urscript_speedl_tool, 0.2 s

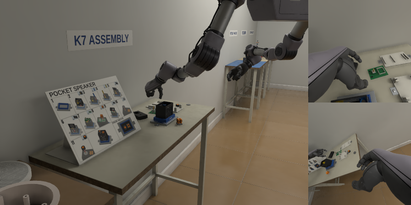R 519 297 1672, -43 41 -80, -66 46 59, 43, tips 15 18 124, 23 76 126, 5 76 125, -11 40 66, -27 37 59. L 4 372 1440, 15 91 38, 95 -3 -31, 36, tips 15 -14 124, 24 -86 126, 5 -44 74, -11 -40 66, -27 -38 59. Base. Camera 491, 0 27 96, 100 0 0

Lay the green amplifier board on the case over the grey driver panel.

speedl(in_tool([0.000, 0.000, 0.000, 0.00, 0.00, 0.00]), a=5) # right
rq_move(140) # right
set_thumb([0.000, 0.000, 0.000]) # right
set_index([0.000, 0.000, 0.000]) # right
set_middle([0.000, 0.000, 0.000]) # right
set_ring([0.000, 0.000, 0.000]) # right
set_little([0.000, 0.000, 0.000]) # right
speedl(in_tool([0.028, -0.089, 0.140, -0.06, 0.16, -0.45]), a=5) # left
rq_move(192) # left
set_thumb([0.000, -0.020, 0.001]) # left
set_index([-0.002, 0.036, 0.000]) # left
set_middle([0.000, 0.000, 0.000]) # left
set_ring([0.000, 0.000, 0.000]) # left
set_little([0.000, 0.000, 0.000]) # left
set_base([0.000, 0.000, 0.00])
